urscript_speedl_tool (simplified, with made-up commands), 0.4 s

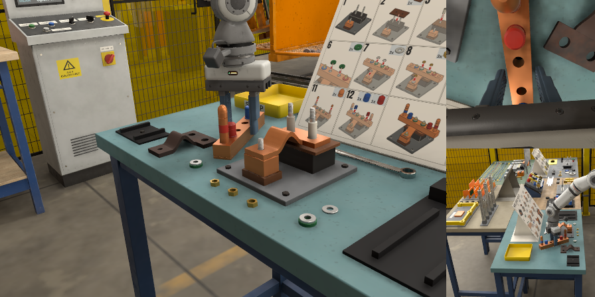R 18 244 734, 1 100 0, -93 1 37, 40. Base. Camera 1120, -2 36 93, 100 6 0

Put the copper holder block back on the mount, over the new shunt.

speedl(in_tool([0.000, 0.000, -0.001, 0.00, 0.00, 0.00]), a=5)
rq_move(255)
set_base([0.000, 0.000, 0.000])
